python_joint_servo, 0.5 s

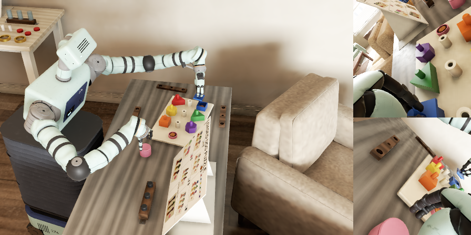R joints 86 53 -58 107 115 -73 1, 504 -27 66, 0 0 -100, 4 100 0, 69, tips 13 -1 105, 17 80 106, 3 80 105. L joints 67 61 -12 64 126 -112 -16, 638 378 99, -2 -1 -100, -49 87 0, 7, tips 13 -29 104, 18 -46 105, 3 -50 105. Torso joints 110. Base. Camera 1057 -1238 1260, -25 74 -62, 95 32 1
right.servo_j([1.496, 0.922, -1.007, 1.871, 2.002, -1.270, 0.025])
right.gripper.move(0.069)
right.move_thumb(0.013, -0.001, 0.105)
right.move_index(0.017, 0.080, 0.106)
right.move_middle(0.003, 0.080, 0.105)
left.servo_j([1.167, 1.069, -0.207, 1.112, 2.203, -1.955, -0.271])
left.gripper.move(0.007)
left.move_thumb(0.013, -0.029, 0.104)
left.move_index(0.018, -0.046, 0.105)
left.move_middle(0.003, -0.050, 0.105)
torso.move(0.110)
base.move(0.000, 0.000, 0.000)

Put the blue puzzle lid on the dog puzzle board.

right.gripper.move(0.068)
left.servo_j([1.230, 0.994, -0.224, 0.983, 2.108, -1.921, -0.365])
left.gripper.move(0.000)
left.move_thumb(0.012, -0.037, 0.102)
left.move_index(0.018, -0.044, 0.104)
left.move_middle(0.004, -0.045, 0.104)
